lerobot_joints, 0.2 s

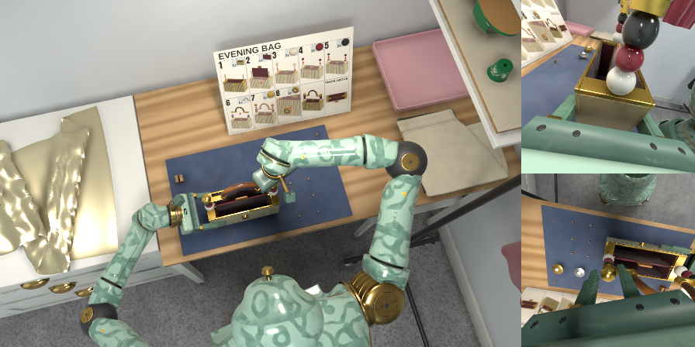R joints 129 38 -106 110 -101 102 -157, 463 -157 212, -1 0 -100, -22 97 0, 35. L joints 66 35 -70 88 -67 61 -96, 492 5 74, -16 -93 -33, -98 18 0, 80. Torso joints 247. Base. Camera 148 23 1386, 29 -13 -95, -40 -92 0
{"right_j1.pos": 129.2, "right_j2.pos": 38.3, "right_j3.pos": -106.2, "right_j4.pos": 110.0, "right_j5.pos": -100.6, "right_j6.pos": 101.8, "right_j7.pos": -156.9, "right_grip.pos": 32, "left_j1.pos": 65.8, "left_j2.pos": 35.0, "left_j3.pos": -70.3, "left_j4.pos": 88.2, "left_j5.pos": -66.7, "left_j6.pos": 61.1, "left_j7.pos": -95.9, "left_grip.pos": 73, "t1.pos": 247.4, "forward.pos": 0.0, "left.pos": 0.0, "turn_left.pos": 0.0}

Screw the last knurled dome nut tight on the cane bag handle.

{"right_j1.pos": 129.4, "right_j2.pos": 38.3, "right_j3.pos": -106.4, "right_j4.pos": 110.1, "right_j5.pos": -100.5, "right_j6.pos": 101.7, "right_j7.pos": -160.8, "right_grip.pos": 32, "left_j1.pos": 65.9, "left_j2.pos": 35.0, "left_j3.pos": -70.4, "left_j4.pos": 88.1, "left_j5.pos": -66.8, "left_j6.pos": 61.4, "left_j7.pos": -96.1, "left_grip.pos": 64, "t1.pos": 247.4, "forward.pos": 0.0, "left.pos": -0.1, "turn_left.pos": 0.0}
